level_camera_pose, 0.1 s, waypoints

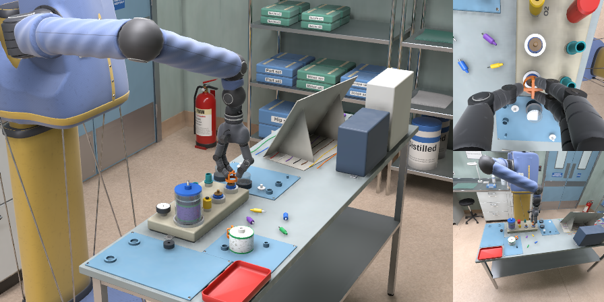R 22 976 2193, 0 100 0, -87 0 50, 19, tips 0 -20 176, 15 20 178, -15 22 177. Base. Camera 1052, 0 38 92, 100 0 0
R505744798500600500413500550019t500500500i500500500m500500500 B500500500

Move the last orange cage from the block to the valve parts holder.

R507738802500600500414500551004t500507498i500493498m500496499 B500499500
